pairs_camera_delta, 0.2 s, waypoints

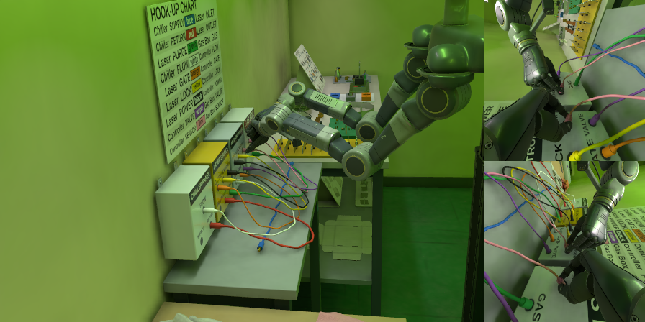R 49 -78 1896, -63 68 37, -32 21 -92, 0, tips 12 35 124, 17 56 126, 7 45 63, -10 43 56, -22 42 51. L 26 -44 1801, -60 64 48, -19 47 -86, 0, tips 15 -36 124, 16 -57 126, 7 -45 63, -10 -43 56, -22 -42 51. Base. Camera 730, -8 -94 -34

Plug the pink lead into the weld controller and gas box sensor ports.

R: position x=-12 y=+2 z=+5 rotation rx=+0.1 ry=+0.1 rz=+0.3 thumb thumb_x=+7 thumb_y=+37 thumb_z=-19 index index_x=+7 index_y=-35 index_z=-21 middle middle_x=+0 middle_y=+0 middle_z=+0 ring ring_x=+0 ring_y=+0 ring_z=+0 little little_x=+0 little_y=+0 little_z=+0 | L: position x=-16 y=+4 z=-1 rotation rx=+0.1 ry=-0.6 rz=+0.2 thumb thumb_x=+5 thumb_y=-36 thumb_z=-19 index index_x=+7 index_y=+37 index_z=-21 middle middle_x=+0 middle_y=+0 middle_z=+0 ring ring_x=+0 ring_y=+0 ring_z=+0 little little_x=+0 little_y=+0 little_z=+0 | base forward=+0 left=+0 turn_left=+0.0
